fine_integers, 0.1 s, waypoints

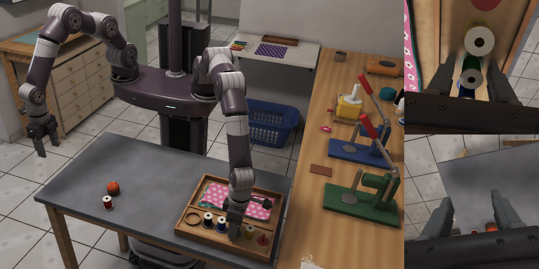R 470 -272 1024, -1 1 -100, -100 0 1, 60. L 469 443 901, 0 0 -100, 100 0 0, 50. Base. Camera 1215 573 1783, -78 -27 -57, -35 94 3
46990,-27239,102399,22187,-22216,-185,5970,46922,44274,90103,22249,22151,-58,5036,0,0,0

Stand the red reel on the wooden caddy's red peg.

46981,-27265,102395,22272,-22096,-61,5970,46886,44338,92578,22183,22160,-72,5036,3,-32,-8
